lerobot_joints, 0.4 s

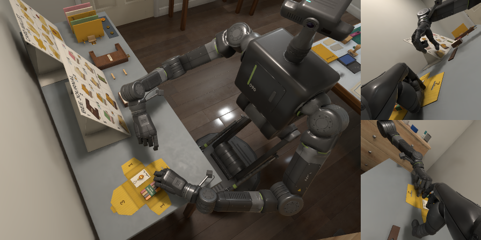R joints 46 28 -31 88 85 -80 -51, 499 -101 876, 3 24 -97, 10 97 24, 40, tips 16 9 116, 15 84 116, 6 44 74, -10 40 66, -21 39 60. L joints 28 24 -35 86 98 -32 -67, 528 16 810, 35 -59 -73, -36 63 -69, 0, tips 21 -44 80, 17 -49 125, 6 -44 75, -9 -40 67, -23 -39 60. Torso joints 269. Base. Camera 688 294 1738, -34 -42 -84, -85 51 9
{"right_j1.pos": 45.8, "right_j2.pos": 28.5, "right_j3.pos": -31.0, "right_j4.pos": 87.7, "right_j5.pos": 84.9, "right_j6.pos": -80.3, "right_j7.pos": -51.5, "right_grip.pos": 42, "right_thumb_x.pos": 15.6, "right_thumb_y.pos": 9.1, "right_thumb_z.pos": 116.0, "right_index_x.pos": 15.4, "right_index_y.pos": 84.5, "right_index_z.pos": 116.3, "right_middle_x.pos": 6.1, "right_middle_y.pos": 43.7, "right_middle_z.pos": 73.7, "right_ring_x.pos": -10.0, "right_ring_y.pos": 40.4, "right_ring_z.pos": 66.0, "right_little_x.pos": -21.1, "right_little_y.pos": 38.7, "right_little_z.pos": 59.9, "left_j1.pos": 27.6, "left_j2.pos": 24.2, "left_j3.pos": -35.2, "left_j4.pos": 86.4, "left_j5.pos": 98.4, "left_j6.pos": -32.4, "left_j7.pos": -67.3, "left_grip.pos": 0, "left_thumb_x.pos": 21.2, "left_thumb_y.pos": -44.3, "left_thumb_z.pos": 80.3, "left_index_x.pos": 17.1, "left_index_y.pos": -49.1, "left_index_z.pos": 124.9, "left_middle_x.pos": 6.0, "left_middle_y.pos": -43.7, "left_middle_z.pos": 74.6, "left_ring_x.pos": -9.5, "left_ring_y.pos": -40.0, "left_ring_z.pos": 66.6, "left_little_x.pos": -22.6, "left_little_y.pos": -38.6, "left_little_z.pos": 59.5, "t1.pos": 268.6, "forward.pos": 0.0, "left.pos": 0.0, "turn_left.pos": 0.0}

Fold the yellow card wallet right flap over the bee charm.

{"right_j1.pos": 45.8, "right_j2.pos": 28.5, "right_j3.pos": -31.0, "right_j4.pos": 87.9, "right_j5.pos": 84.9, "right_j6.pos": -80.3, "right_j7.pos": -51.4, "right_grip.pos": 42, "right_thumb_x.pos": 15.5, "right_thumb_y.pos": 9.0, "right_thumb_z.pos": 116.0, "right_index_x.pos": 15.4, "right_index_y.pos": 84.5, "right_index_z.pos": 116.4, "right_middle_x.pos": 6.1, "right_middle_y.pos": 43.7, "right_middle_z.pos": 73.8, "right_ring_x.pos": -10.0, "right_ring_y.pos": 40.4, "right_ring_z.pos": 66.0, "right_little_x.pos": -20.8, "right_little_y.pos": 38.6, "right_little_z.pos": 59.9, "left_j1.pos": 21.4, "left_j2.pos": 28.3, "left_j3.pos": -35.7, "left_j4.pos": 95.9, "left_j5.pos": 96.8, "left_j6.pos": -31.4, "left_j7.pos": -65.2, "left_grip.pos": 0, "left_thumb_x.pos": 21.1, "left_thumb_y.pos": -44.2, "left_thumb_z.pos": 80.3, "left_index_x.pos": 17.7, "left_index_y.pos": -46.7, "left_index_z.pos": 124.4, "left_middle_x.pos": 6.1, "left_middle_y.pos": -43.7, "left_middle_z.pos": 74.5, "left_ring_x.pos": -9.5, "left_ring_y.pos": -40.0, "left_ring_z.pos": 66.6, "left_little_x.pos": -22.6, "left_little_y.pos": -38.6, "left_little_z.pos": 59.5, "t1.pos": 268.4, "forward.pos": 0.0, "left.pos": 0.0, "turn_left.pos": 0.0}
